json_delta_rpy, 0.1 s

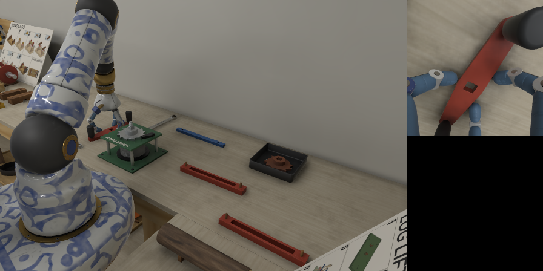R 395 407 6, 0 0 -100, -15 99 0, 57, tips 0 -36 138, 32 18 137, -32 18 138. Base. Camera -86 -556 517, 63 63 -46, 71 -70 3

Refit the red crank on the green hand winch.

{"arm": {"position": {"x": 0.1, "y": 0.2, "z": -0.9}, "grip": 0.36, "thumb": {"thumb_x": 0.0, "thumb_y": 3.8, "thumb_z": -3.7}, "index": {"index_x": -4.4, "index_y": -2.5, "index_z": -4.6}, "middle": {"middle_x": 3.9, "middle_y": -1.8, "middle_z": -5.7}}}
